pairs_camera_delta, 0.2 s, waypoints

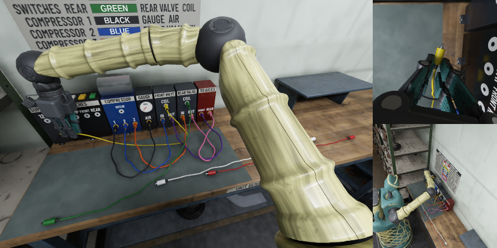R -421 26 568, -9 78 62, 6 -62 78, 13. Head -4 39. Camera 499, 0 -78 -62

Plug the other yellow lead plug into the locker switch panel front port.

position x=+4 y=-6 z=-5 rotation rx=+0.0 ry=+7.0 rz=+5.6 grip=-13
